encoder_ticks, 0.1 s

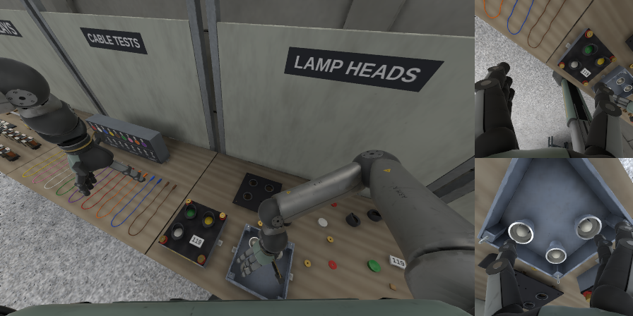R joints 75 24 -116 127 -71 -31 80, 277 -102 97, 0 0 -100, -36 93 0, 126, tips 0 -72 146, 23 92 137, 0 72 147, -23 93 136. L joints 149 63 -142 121 -81 22 -122, 425 381 390, -1 0 -100, 17 -98 0, 126, tips 0 76 145, 23 -74 147, 0 -74 147, -23 -74 147. Torso joints 924. Base. Camera 135 1 801, 69 -1 -73, -1 -100 0
2899,2324,724,3496,1235,1701,2957,126,0,-72,146,23,92,137,0,72,147,-23,93,136,3743,2764,432,3420,1126,2296,659,126,0,76,145,23,-74,147,0,-74,147,-23,-74,147,924,0,0,2048

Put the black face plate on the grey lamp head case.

2899,2324,724,3496,1235,1701,2957,126,0,-75,145,23,101,131,0,74,147,-23,102,129,3743,2764,432,3420,1126,2296,659,126,0,76,145,23,-74,147,0,-74,147,-23,-74,147,924,0,0,2048
